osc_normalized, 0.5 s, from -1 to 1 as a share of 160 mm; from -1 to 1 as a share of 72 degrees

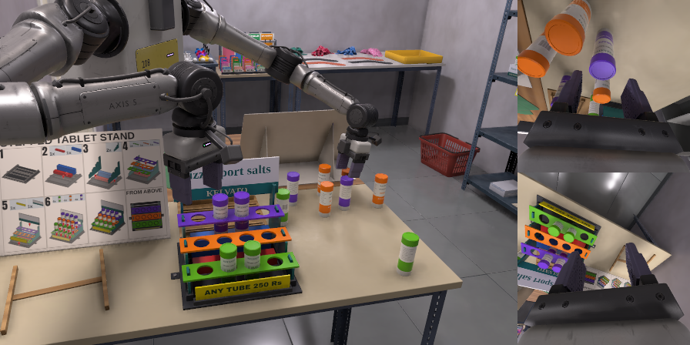R 342 -359 360, 0 0 -100, -39 -92 0, 60. L 559 288 144, -13 -11 -98, 64 -77 0, 59. Base. Camera 619 -957 695, -25 87 -42, 96 28 2

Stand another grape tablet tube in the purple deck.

[0.000, 0.000, 0.000, 0.000, 0.000, 0.000, -0.28, 0.002, 0.013, -0.002, -0.001, 0.001, 0.010, -0.26, 0.000, 0.000, 0.000]
